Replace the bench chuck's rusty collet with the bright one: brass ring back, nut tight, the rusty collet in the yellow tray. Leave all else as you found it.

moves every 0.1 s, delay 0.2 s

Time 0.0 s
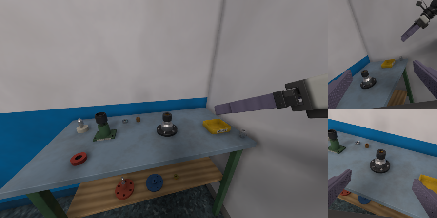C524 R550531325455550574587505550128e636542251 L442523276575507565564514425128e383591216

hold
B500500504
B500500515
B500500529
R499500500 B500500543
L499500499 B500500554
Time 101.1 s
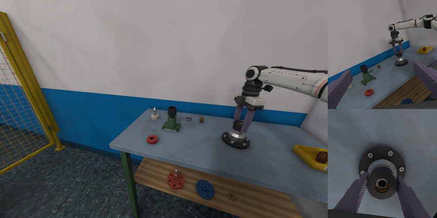C523 R597576371500600500499500400058e608516297 L442519276575507565564514425128e383587216

R500500500500522500490
R500500500500542500490
R500500500500551500500
R500500500500553500500
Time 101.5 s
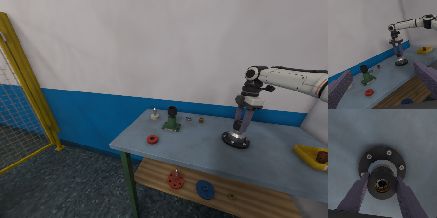C523 R597576371500600500481500402053e608516297 L442519276575507565564514425128e383587216

R500500500500553500500
R500500500500553500500
R500500500500553500500e500500500
R500500500500553500500
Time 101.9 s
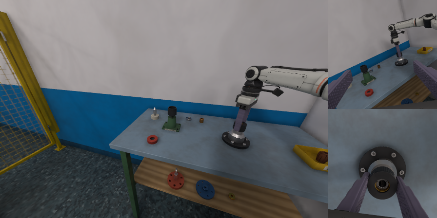C523 R597576371500600500422500437053e608514296 L442519276575507565564514425128e383587216

R500500500500553500500
R500500500500553500500
R500500500500553500500
R500500500500553500500
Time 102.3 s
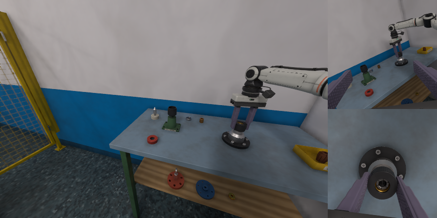C523 R597576371500600500401500513053e608514296 L442519276575507565564514425128e383587216

R500500500500553500500
R500500500500553500500
R499500500500553500500
R499500500500553500500
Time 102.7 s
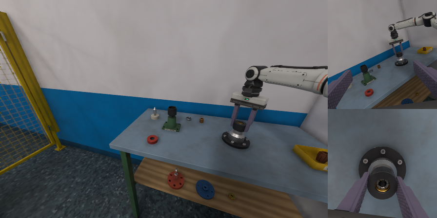C523 R597576371500600500449500586053e607512296 L442519276575507565564514425128e383587216

R499500500500553500500
R500500500500554500500
R499500500500555500500
R500500500500551500500
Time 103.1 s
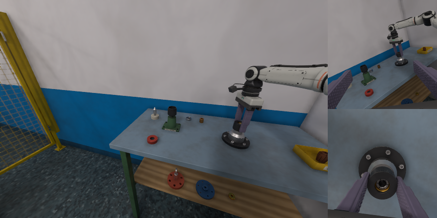C523 R597576371500600500525500597054e606510296 L442519276575507565564514425128e383587216

R500500500500533500500
R500500499500512500500
R500500499500504500500
hold
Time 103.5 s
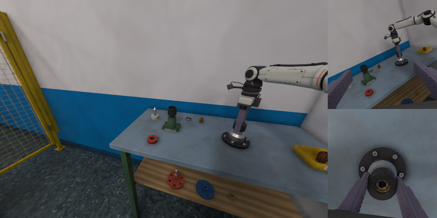C523 R597576371500600500572500569053e604508296 L442519276575507565564514425128e383587216

R500500499500503500527
hold
hold
hold
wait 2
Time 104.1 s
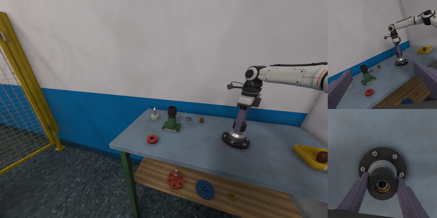C523 R597576371500600500573500568065e604508296 L442519276575507565564514425128e383587216

R501498500
R500490500
R500480500
R500470500500503500500
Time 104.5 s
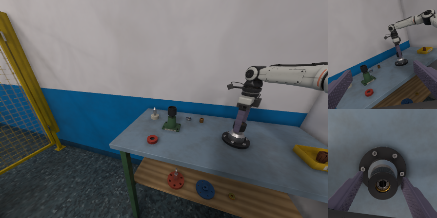C523 R597576371500600500574500567080e605508296 L442519276575507565564514425128e383587216

R500463500500505500500
R500461500500507500500
R500462500500508500500
R500470500500507500500
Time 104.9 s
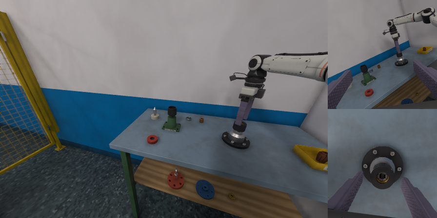C523 R597566371500600500576500564080e601504296 L442519276575507565564514425128e383587216

R500481500499505500500
R500491500
hold
hold
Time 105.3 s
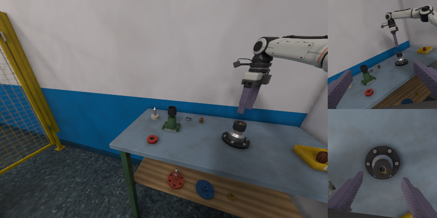C523 R597551371499600500583500555080e596501297 L442519276575507565564514425128e383587216

hold
hold
hold
hold
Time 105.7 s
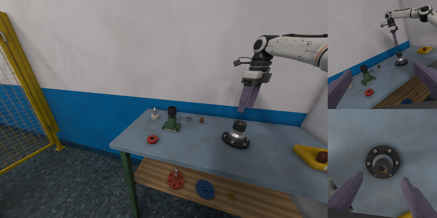C523 R597550371499600500583501555080e595501298 L442519276575507565564514425128e383587216

hold
hold
hold
hold
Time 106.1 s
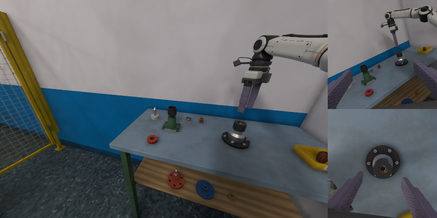C523 R597550371500600500583501555080e595501298 L442519276575507565564514425128e383587216

done
